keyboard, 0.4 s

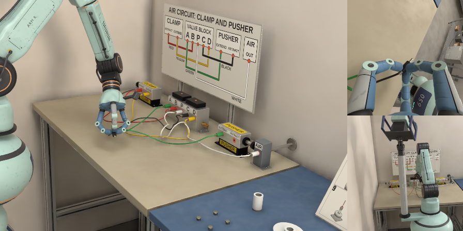R -170 598 1457, 13 77 -63, -77 -32 -55, 10, tips 0 -14 132, 10 5 130, -11 9 133. Base. Camera 671, 2 34 94, 100 -4 0

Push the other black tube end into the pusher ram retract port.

> d47 r7 s60 k8 q14 l3 x10 thumb 0 2 -1 index -2 -1 -1 middle 1 -2 -1
